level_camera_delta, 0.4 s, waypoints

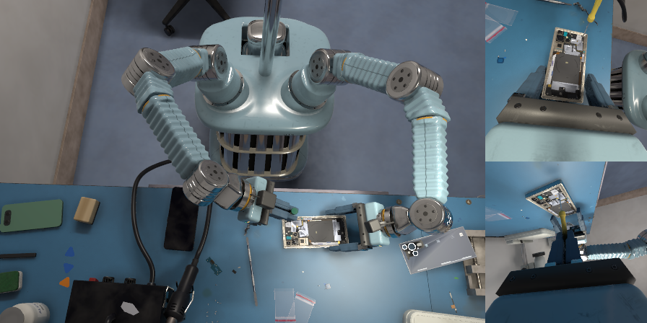R 119 827 171, 82 54 -16, 20 -1 98, 8. L 238 907 146, -74 67 -2, -3 0 100, 77. Camera 930, 1 94 34, 100 -1 0

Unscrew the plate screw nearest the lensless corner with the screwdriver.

R500501503500573501492 L500500500500500500490
